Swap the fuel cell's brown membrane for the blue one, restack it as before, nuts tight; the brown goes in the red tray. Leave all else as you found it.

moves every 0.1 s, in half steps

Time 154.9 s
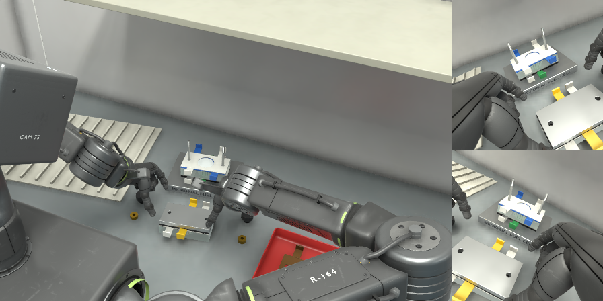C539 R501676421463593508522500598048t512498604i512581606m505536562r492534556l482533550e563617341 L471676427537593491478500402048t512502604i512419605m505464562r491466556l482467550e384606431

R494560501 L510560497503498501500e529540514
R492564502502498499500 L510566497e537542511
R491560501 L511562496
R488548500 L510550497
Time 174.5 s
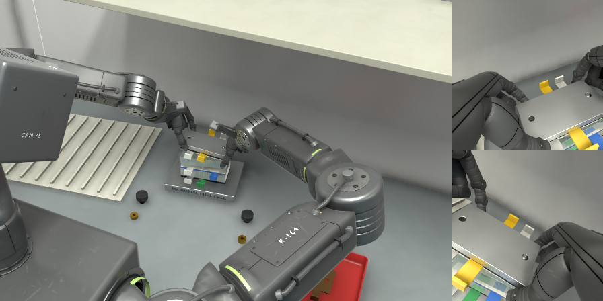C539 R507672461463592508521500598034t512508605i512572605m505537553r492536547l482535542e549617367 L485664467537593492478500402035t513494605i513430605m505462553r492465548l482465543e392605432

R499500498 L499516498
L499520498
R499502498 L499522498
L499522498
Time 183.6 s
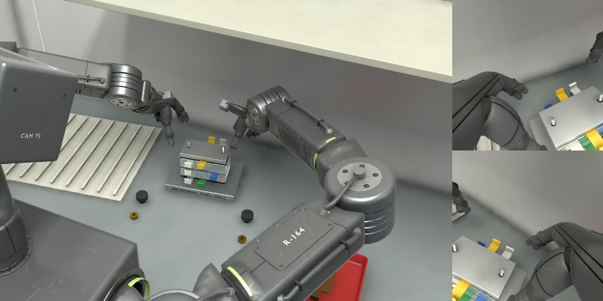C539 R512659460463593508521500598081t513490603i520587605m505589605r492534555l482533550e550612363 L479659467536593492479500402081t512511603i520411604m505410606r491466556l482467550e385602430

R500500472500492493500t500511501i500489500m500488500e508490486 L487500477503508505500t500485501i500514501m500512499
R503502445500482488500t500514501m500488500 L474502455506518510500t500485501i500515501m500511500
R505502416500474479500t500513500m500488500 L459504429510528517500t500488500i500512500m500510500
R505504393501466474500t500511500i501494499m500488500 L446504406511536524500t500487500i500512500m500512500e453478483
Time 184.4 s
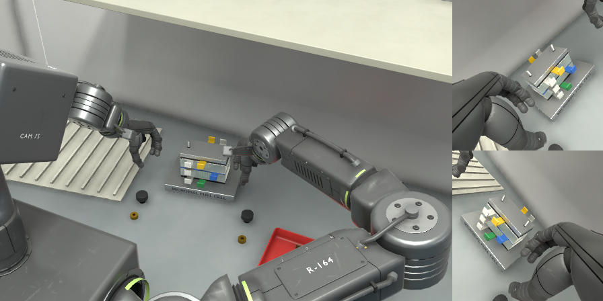C539 R515661430488599501487497599035t513515605i520563605m505563605r492534555l482533550e561609344 L463661442513599496446503416034t512485605i520438605m505437605r491466556l482467550e372597426

R508538389498464473500t500499500i501500500m500499500 L445538405511538526500t500496499i500503499m500501499r500500499l500500499e476496491
R505562412500472479500t500505499i500499499m500497499r500500499l500500499 L457562425508530521500t500499500i500501500m500502500l501500500e495514503
R502582443499480487500t500501500i500499500m500499500r499500500l500499500 L472582451505520513500t500498500i500501500m500501500e506534515
R501588469t500502500m500499500r499500500 L484588472502510508500t501495500i500503500m500503500r500500499l500500499e517544522
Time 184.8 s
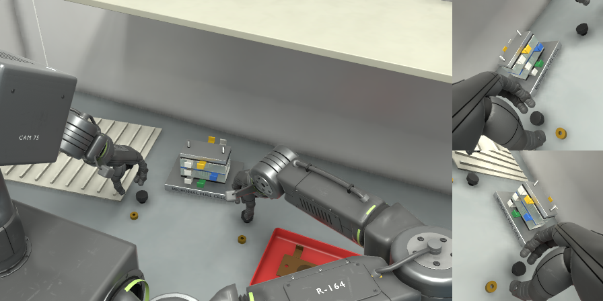C539 R516672416499600501472499596031t513517604i520561605m505560605r491534555l482533550e565613333 L456671430501600500433501426031t512483604i520439605m505439605r492466555l482467550e370598425

R499580487498494497500t500505499i500497500m500497500r500500499l500500499 L491580489t500499500i500501500m500501500r500500501l500499500e517546522
R499556494t500502500i500499500m500499500r501500500l500500501 L494558494r500500501l500500501
R497530495t499500500m500501500 Li500499500r500500501l500500501
Rt500498500r500500501l500500501 L498512497i500499500
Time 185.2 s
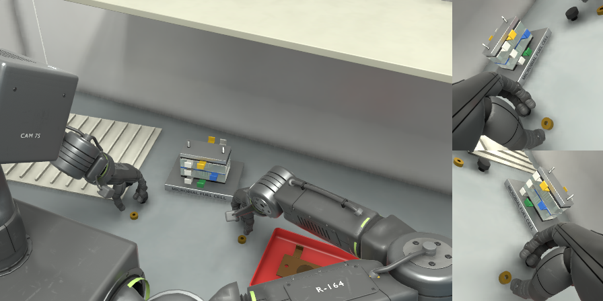C539 R516681415500600500470500595028t513519604i520560605m505560605r492534555l482533550e565617334 L455681430500600500432500427029t513482604i520440605m505440605r492466556l482467550e372604428

Rt500499500
hold
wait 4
R498498501
hold
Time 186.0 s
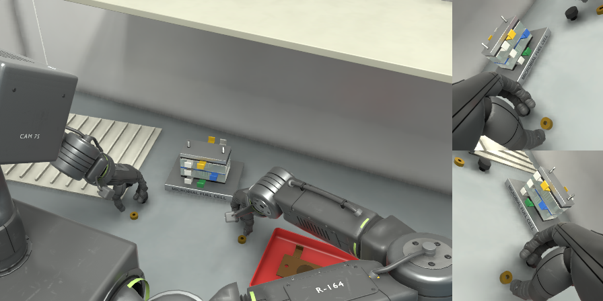C539 R516681416500600500470500595029t513518604i520560605m505561605r492534556l482533550e565617334 L455681429500600500432500427030t512482604i520440605m505440605r492466556l482467550e372605429

hold
R499500498
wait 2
R501514497t500501500 L501514502t500498500m500501500r500500499
R501530497502502499500t500506500i500497500m500497500r500500499l500500499 L504530507t501493499i500503499m500503499r500500498l500500499
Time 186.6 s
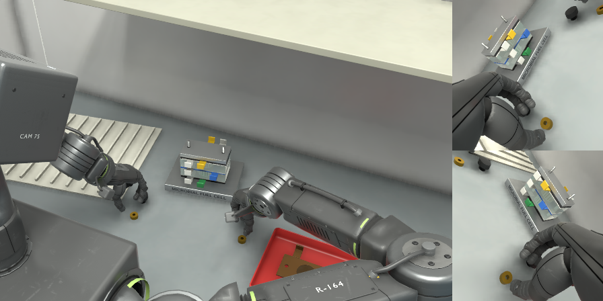C539 R516682416500600500470500595029t513518604i520560605m505561605r492534556l482533550e565618334 L455681430500600500432500427029t512482604i520440605m505440605r492466556l482467550e372605429

R501542497t500501500i499500500m500499500r500501500 L505542509t500499500i500501500m500501500r500500499
R501544497t500505500i500497500m500497500r500500499 L504544507t500495499i500503500m500502500r500500499
R499540498t500498500i500500501m500499500r500500501l501500500 L502540503t500501501i500498501m500499501r500500501l501500500
R499532498i501500500 L500534500t500496500i500501500m500502500r500499500
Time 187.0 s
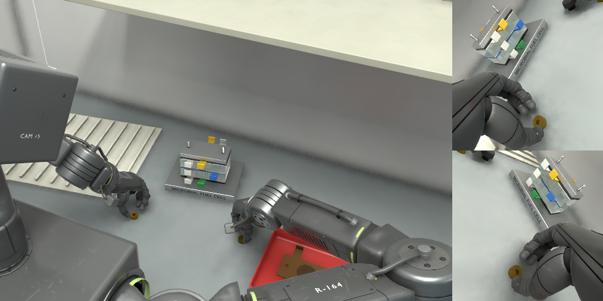C539 R517689415500600500471500596023t513522604i520558605m505558605r492534555l482533549e565621335 L456689431500600500432500427023t513477604i520442605m505442605r492466555l482467549e375610431

R499520498 L497522499t500503500i500499500m500499500r500500501
Lt500502500i500501500
Lm500499500
L499500498
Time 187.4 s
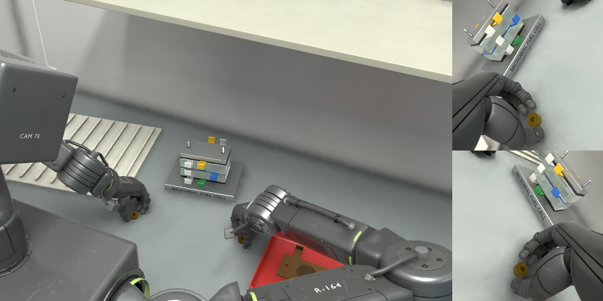C539 R517691415500600500471500596026t513520604i520559605m505558605r492534556l483533550e565622336 L456691431500600500432500427025t513479604i520441605m505441605r492466556l482467550e375612431

Ri499500500
hold
Rt500504500i500496500m500496500 Lt500495500i500505500m500504500
hold
Ri500496500m500495500 Li500505500m500505500
Rt500504500i500495500m500495500 Lt500496500i500506500m500505500
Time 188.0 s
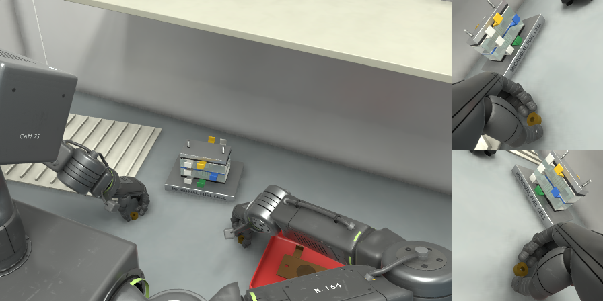C539 R517691415500600500471500596020t512523604i520555605m505554605r492534556l483533550e565622336 L456691431500600500432500427018t513475604i520445605m505445605r492466556l482467550e375612431

Ri500495500m500495500 Lt500496500i500506500m500505500
Rt500503500i500495500m500495500 Li500506500m500505500
Rt500503500i500495500m500495500 Lt500501500m501500500
Rt500499500i500495500m500495500 Lt500495499i499503499m500501499
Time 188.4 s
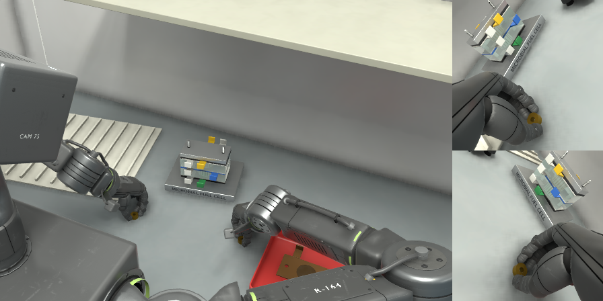C539 R517691415500600500471500596013t513525604i520551606m505549605r492534556l483533550e565622336 L456691431500600500432500427013t513475605i520449606m505449606r492466556l482467550e375612431

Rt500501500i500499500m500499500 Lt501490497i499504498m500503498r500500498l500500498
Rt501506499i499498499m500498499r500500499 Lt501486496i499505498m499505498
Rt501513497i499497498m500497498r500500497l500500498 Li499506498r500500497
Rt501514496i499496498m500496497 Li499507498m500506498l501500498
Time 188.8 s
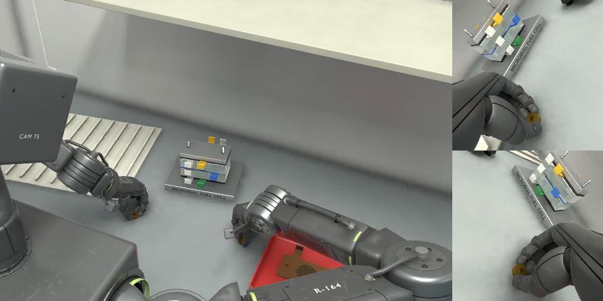C539 R517691415500600500471500596011t513525605i520550605m505548605r492534555l482533549e565622336 L456691431500600500432500427011t513472604i520449606m505448605r492467553l482467548e375612431

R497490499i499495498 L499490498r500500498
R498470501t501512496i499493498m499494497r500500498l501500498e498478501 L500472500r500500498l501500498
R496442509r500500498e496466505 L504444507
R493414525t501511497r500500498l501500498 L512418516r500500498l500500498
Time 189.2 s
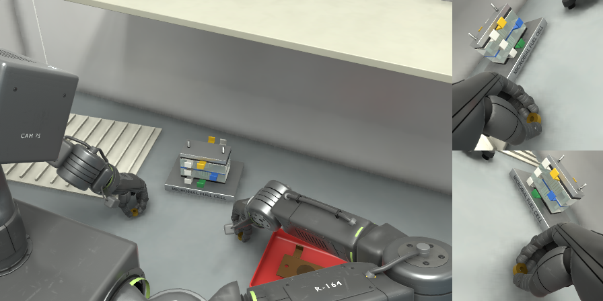C539 R517687416500600500471500596009t513527604i521550605m505548605r492534552l483533547e565620336 L457688432500600500432500427011t512473604i520450606m506449605r492467551l483467546e374610430

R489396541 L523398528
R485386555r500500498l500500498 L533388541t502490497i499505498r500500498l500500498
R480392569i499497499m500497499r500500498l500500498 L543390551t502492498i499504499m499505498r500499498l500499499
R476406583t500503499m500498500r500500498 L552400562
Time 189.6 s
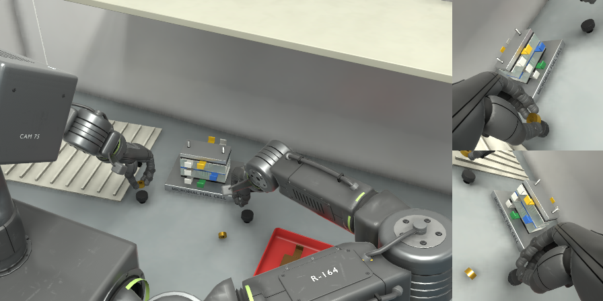C539 R515670424500600500471500596000t513536602i519544604m505543603r492533550l483533545e562612341 L461670438500600500432500426011t513473604i520450605m506449605r492467549l482467544e375599427

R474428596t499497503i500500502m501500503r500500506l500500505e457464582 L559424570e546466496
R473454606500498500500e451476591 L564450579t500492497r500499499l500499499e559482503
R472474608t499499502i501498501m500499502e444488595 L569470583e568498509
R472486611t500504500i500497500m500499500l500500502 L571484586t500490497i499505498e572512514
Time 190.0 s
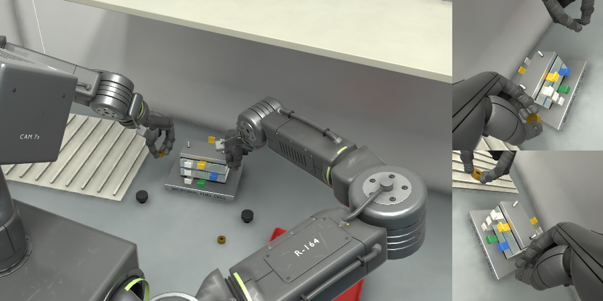C539 R511660442500600499470501595000t513533605i520544606m505543606r492533555l482533549e555607355 L472660451499600499432499427011t513473604i520450606m505449605r492465548l482465543e383595427

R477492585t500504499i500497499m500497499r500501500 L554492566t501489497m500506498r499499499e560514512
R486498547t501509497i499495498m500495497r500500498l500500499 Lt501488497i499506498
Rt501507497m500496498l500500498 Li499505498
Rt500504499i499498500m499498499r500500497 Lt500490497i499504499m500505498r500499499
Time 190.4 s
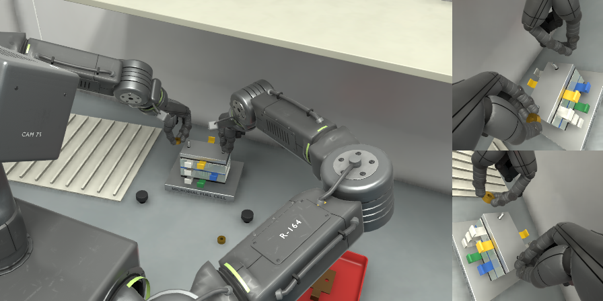C539 R508659453500600499470501595000t513536604i520542605m506542605r492534554l482533549e549607364 L479659459500600499432499427010t513472604i520450605m505449605r491465547l482465543e390596429

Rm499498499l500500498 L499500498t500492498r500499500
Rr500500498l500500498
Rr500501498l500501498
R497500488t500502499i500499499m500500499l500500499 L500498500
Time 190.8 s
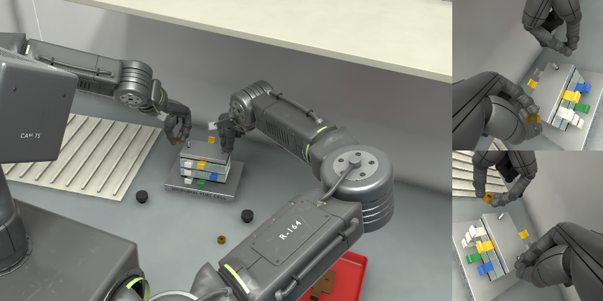C539 R508660453500600500470500595000t512535604i520542606m505542605r492534552l482533547e549607364 L479659459500600500432500427011t513473605i520450606m505449605r491464547l482465543e391596429

R496500465t500494500i501509501m501507500r500500501l500500501 L505498504
R494502434t500486500i501514501m500516500r500499503l500499503 L510498510
R495506404t500484500i501516500m500518500 L513498515
R494510381i500512499l500500503e544492424 L518498520
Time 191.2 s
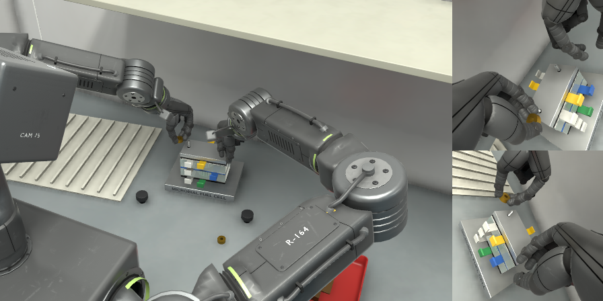C539 R507660444501600500470500595017t512525605i521554606m505555605r492533554l482533549e553606358 L481659461500600500432500427011t513473605i520450606m505449605r491464547l482465543e392597429

R492510371t500493500m500506500r500500502 L516500521
R491520372 L516502521
R492538382498500501500 L516502521502498499500
R492560406 L513506518
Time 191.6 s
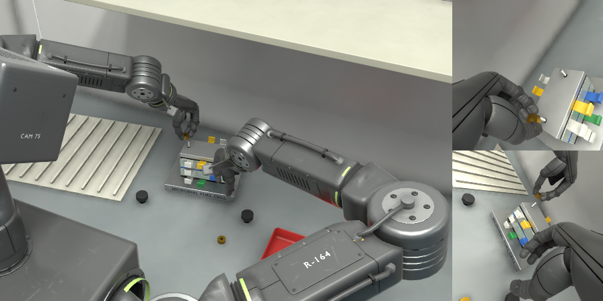C539 R506663423501600501470499596030t512518605i520560605m505561605r492533555l482533550e560607343 L484659465500600500432500426011t513473605i520450606m505449605r491464547l482465543e396599430

R495582436e517538474 L509510511
R495590464e510538494 L504514507
R496582481 L499514503
R496560493 L498510501
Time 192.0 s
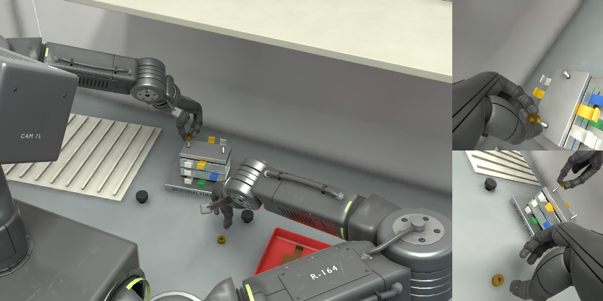C539 R506677415500600500470500596030t512518605i520560605m505561605r492533556l482533550e563613340 L485661467500600500433500426011t513473605i520450606m505449605r491464547l482465543e398600430

L497504499500500500500
hold
R498502497
hold
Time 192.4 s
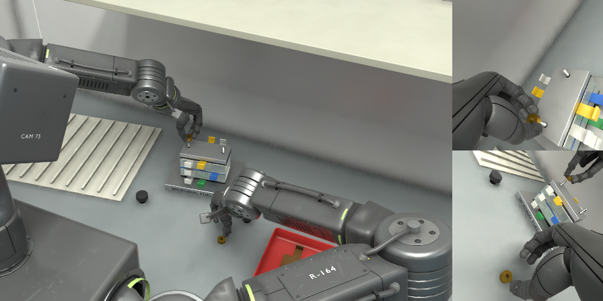C539 R506682415500600500470500596030t512518605i520560605m505561605r492533556l482533550e563615341 L485662467500600500433500426011t513473605i520450606m505449605r491464547l482465543e398601430

Lt500491497i500503499
R499502498t500502500i500498500m500498500
R499512498504500500500t500505499m500499500l501500499
R499526498508500502500t500502500m500499500l501500500
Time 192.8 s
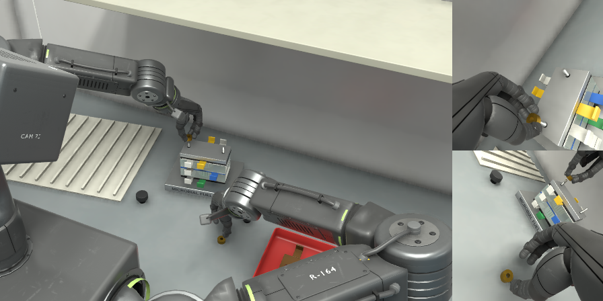C539 R506682415500600501470499595027t512519604i520559605m505559605r492533556l482533550e563616341 L485662467500600500433500426010t513473604i520450606m505449605r491464547l482465543e398601430

R499538498508500502500t500504500i499499500m500499500
R499542498506500503500t501507498i499497499m500497499r500501498l500500499
R499538498t500499500i499500500m500499500r499500500l499500500
R497532499i500501500
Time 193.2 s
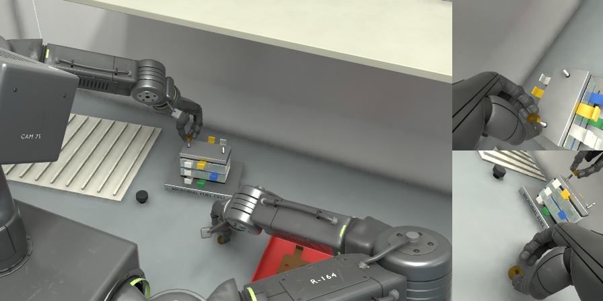C539 R506689415498600504470495595020t513525603i519557605m505558604r492534555l482533550e564621340 L485662467500600500433500426010t513473604i520450606m505449605r491464547l482465543e398601430

R497522499m500501501l500500501
hold
hold
L499500498
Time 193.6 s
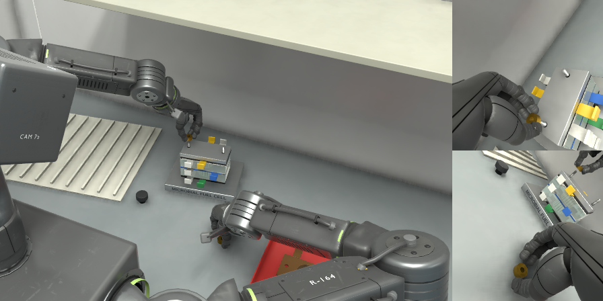C539 R505691415498600505470495595025t512521604i520559605m505559605r491533556l482533550e564623341 L485662467500600500433500426010t513473604i520450606m505449605r491464547l482465543e398601430

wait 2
Rt501504501i500496501m500495500
hold
Ri500495500m500495500
R499504498t501506500i500493500m500494500
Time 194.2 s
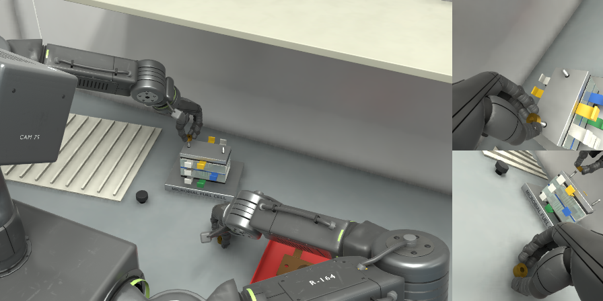C539 R505691415498600504470495595020t512522605i520555606m505554605r491533556l482533550e564623341 L485662467500600500433500426010t513473604i520450606m505449605r491464547l482465543e398601430

Rt501507500i500493500m500495500
Ri500494500m500494500
Rt500508499i500493499m500494499
Rt500505499i500497499m500499499
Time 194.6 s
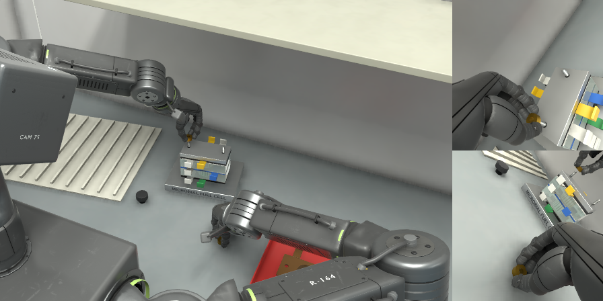C539 R505691415498600504470495595012t512524606i520549606m505549606r491533556l482533550e564623341 L485662467500600500433500426010t513473604i520450606m505449605r491464547l482465543e398601430

Rt501510497i499495498m500498498r500500499l500500499
Rt501514496i499494498m500496498r500500498l500500498
Rt502517495i498493498m500495498l501500498
Ri498493497r500500497l501500498
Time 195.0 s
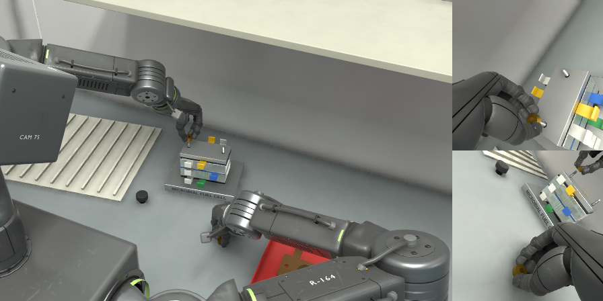C539 R505691415498600504470495595010t512526605i521549606m506549605r491533554l482533549e564623341 L485662467500600500433500426010t513473604i520450606m505449605r491464547l482465543e398601430

Ri498492497m499494497l501501498
Rr500500498
Rr500500498l500500498
hold
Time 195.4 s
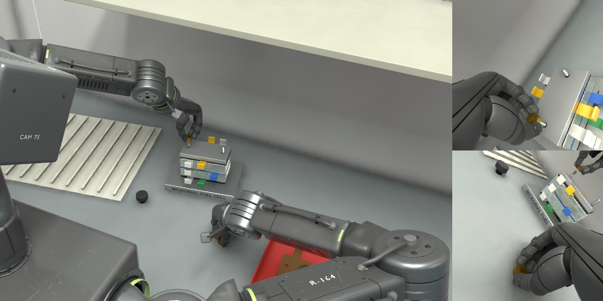C539 R505691415498600504470495595010t512526605i520549606m505548605r491533552l482534547e564623341 L485662467500600500433500426010t513473604i520450606m505449605r491464547l482465543e398601430

Rm500495498r500500498l500500498
hold
Rr500501498l500501498
R498494501
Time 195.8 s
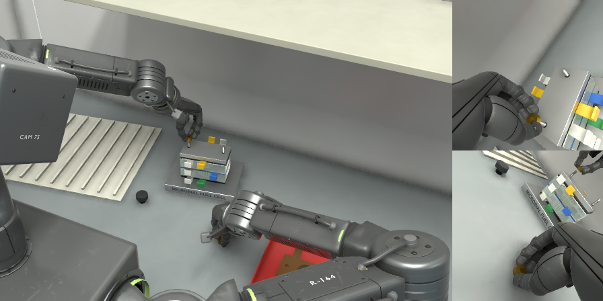C539 R505691415498600504470495595010t512526605i520548606m505548605r492534549l482534544e564623341 L485662467500600500433500426010t513473604i520450606m505449605r491464547l482465543e398601430

R498482501
R499458503t502514496r500501499l500501499e500476496
R499436505e498460497
R498418520e492448507
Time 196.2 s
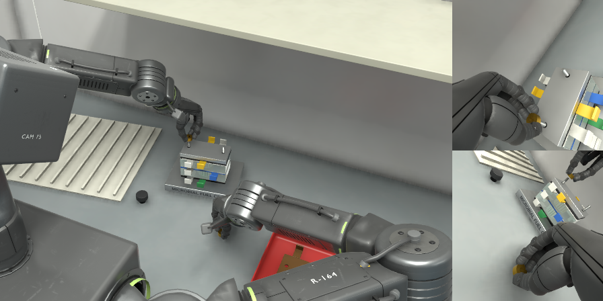C539 R506684416498600505470495595009t513527605i520549606m505548605r492535548l481535543e564620340 L485662467500600500433500426010t513473604i520450606m505449605r491464547l482465543e398601430

R499408538
R499402554t501514496r500501499
R498402565
R497412578
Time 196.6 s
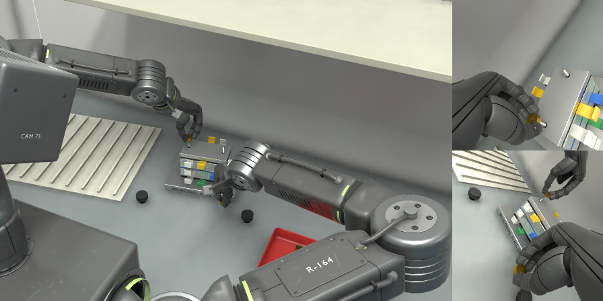C539 R506668425498600504470495595009t513527605i520549606m505548605r492536547l481535543e561610343 L485662467500600500433500426010t513473604i520450606m505449605r491464547l482465543e398601430

R496426590502500499500
R498450600e459476570
R499470607e454488577
R499484611e450500582
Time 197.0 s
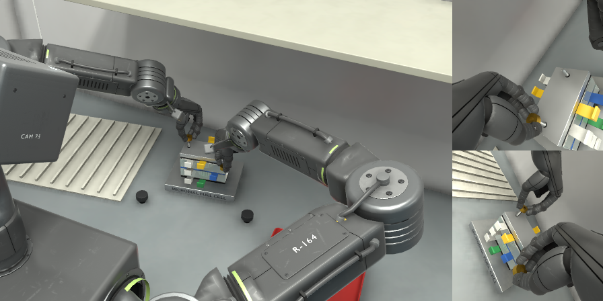C539 R506660442499600504470496595009t513527605i520549606m505548605r492536547l481535543e555605354 L485662467500600500433500426010t513473604i520450606m505449605r491464547l482465543e398601430

R498490609502498499500 Lt501492498m500506497
R498494600
R499498586
R500510560
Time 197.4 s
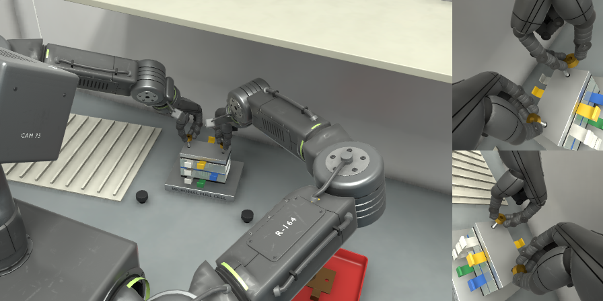C539 R506659459499600504469496595009t513527605i520549606m505548605r492536547l481535543e547608367 L485662467500600500433500426011t513473605i520450605m505449605r491464547l482465543e398601430

R501520534
R501520513
hold
hold
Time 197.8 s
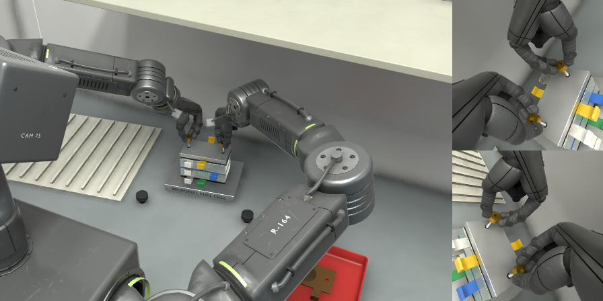C539 R506662462499600505469495595009t513527605i520549606m505548605r492536547l481535543e544610370 L485662467500600500433500426011t513473605i520450605m505449605r491464547l482465543e398601430

R499500498
hold
Rt500514496i498491497
R499502498 L501500497
R499504498 L502504496
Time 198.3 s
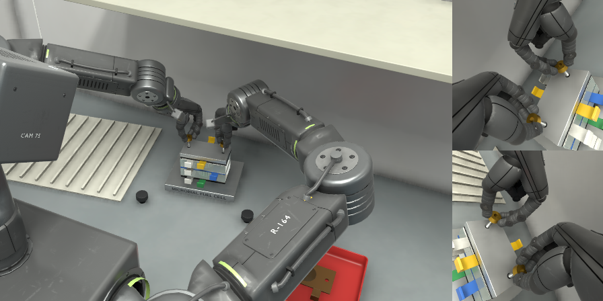C539 R506662462499600505469495595009t512527605i520548606m505548605r492536547l481535543e544610370 L485662467500600500433500426011t513473605i520450605m505449605r491464547l482465543e398601430

R499508498 L501508495
R499512498 L500512496
R499510498 L498510497t499491497m500505498
R499506498 L499506498
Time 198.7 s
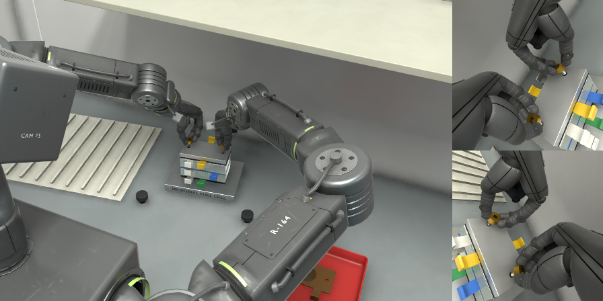C539 R506664462499600505469495595008t511528605i520548606m505549605r492536547l481535543e544611370 L485664466500600500433500426011t513473604i520450605m505449605r491464547l482465543e398601430

hold
hold
Rt503512496m500494497
hold
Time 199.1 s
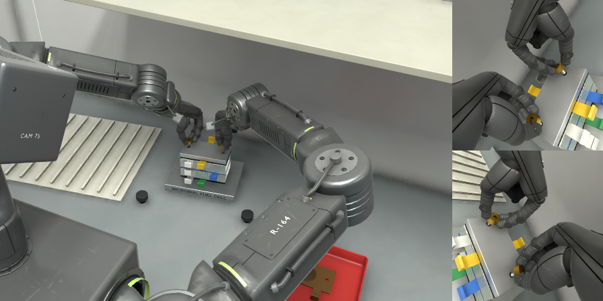C539 R506664462499600505469495595008t511528605i520548606m505549605r492536547l481535543e544611370 L485664466500600500433500426011t512473604i520450605m505449605r491464547l482465543e398602431

hold
R499498498 L499494498
R499492498 L499490498
R499488498 L499486498
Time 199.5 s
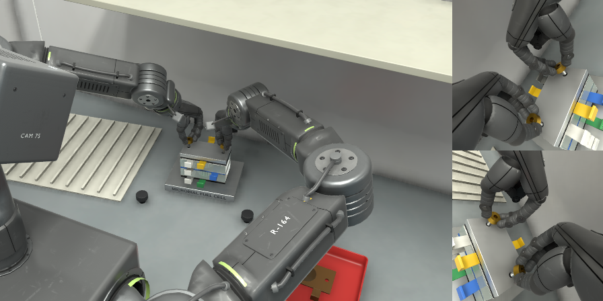C539 R506663462499600505469495595008t511527605i520548606m505549605r492536547l481535543e544611370 L485664466500600500433500426011t512473604i520450605m505449605r491464547l482465543e398602430

R499486498 L499486498
R498490497
Rt504513496 Lt501491497
hold
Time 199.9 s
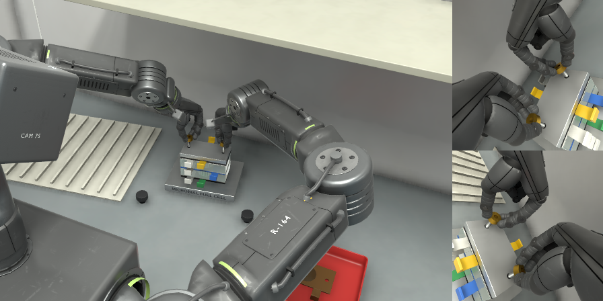C539 R506662462499600505469495595008t512527605i520548606m505548605r492536547l481535543e544611370 L485662466500600500433500426011t512473604i520450605m505449605r491464547l482465543e398601430

hold
R499502498 L498502497
R498506497 L498506497
R498510497e498504504 L498510497
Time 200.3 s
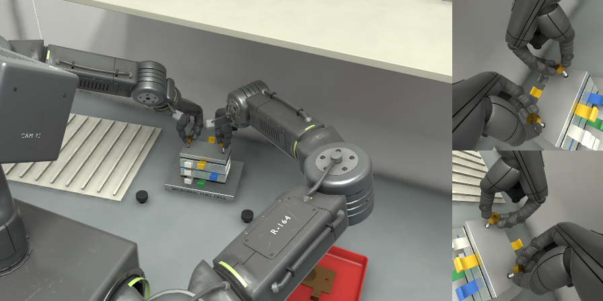C539 R506662462499600505469495595008t513527605i520548606m505548605r492536547l481535543e544611370 L485663466500600500433500426011t513473604i520450605m505449605r491464547l482465543e398601430

R498514497e498502501 L499510498
L499508498
hold
hold
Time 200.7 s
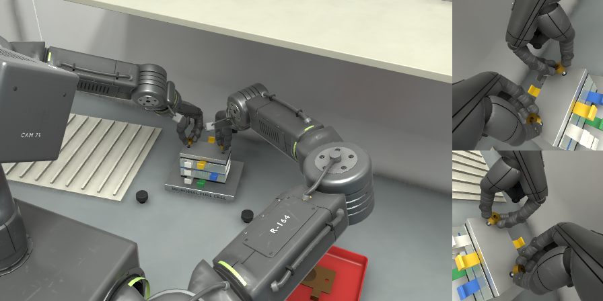C539 R506664462499600505469495595008t513527605i520548606m505548605r492536547l481535543e544611370 L485664466500600500433500426011t513473604i520450605m505449605r491464547l482465543e398602431

hold
R498498497t501512496i498491496m500495498 L497494499
R498492497 L497490499
R498488497 L499486498e505492497
R496486498 L499484498
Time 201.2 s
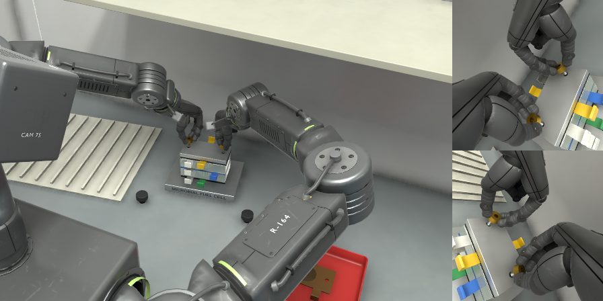C539 R506663462499600505469495595008t512528604i520548605m505549605r492536547l481535543e544610370 L485663467500600500433500426011t513473604i520450605m505449605r491464547l482465543e398601430

R498488497
hold
R499496498t502512496i499494498m500494497
Rt502508498i499496499m500496498
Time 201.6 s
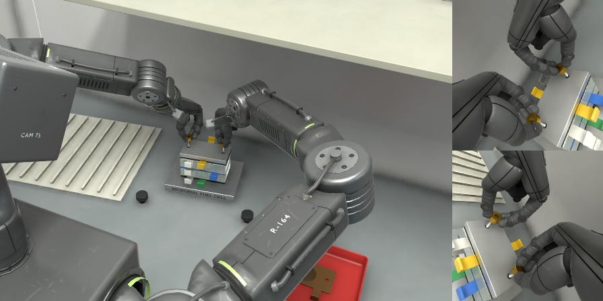C539 R506662462499600505469495595006t512529604i520547605m505549606r492536547l481535543e544610370 L485662467500600500433500426011t513473604i520450605m505449605r491464547l482465543e398600430

hold
Rm500498499
R499502498t500504499i500497499m500498499 L498500497
R498506497t499497502i501499501m500499502r500498508l501498507 L498504497
